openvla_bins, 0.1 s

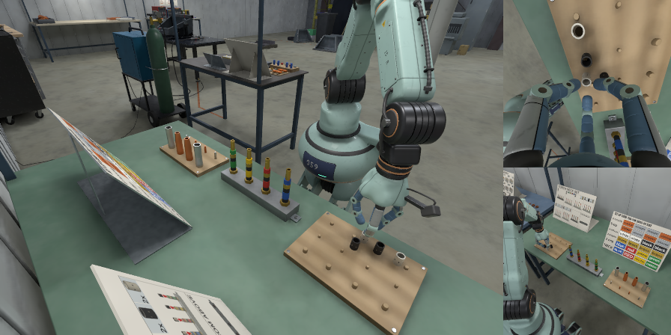R 270 132 575, -2 83 56, -100 1 -5, 24, tips 0 -20 146, 17 10 146, -17 10 147. Base. Camera 496, 2 -83 -56

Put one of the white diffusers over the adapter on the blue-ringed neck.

128 129 129 128 128 128 43 128 128 128 128 128 128 128 128 128 128 128 128
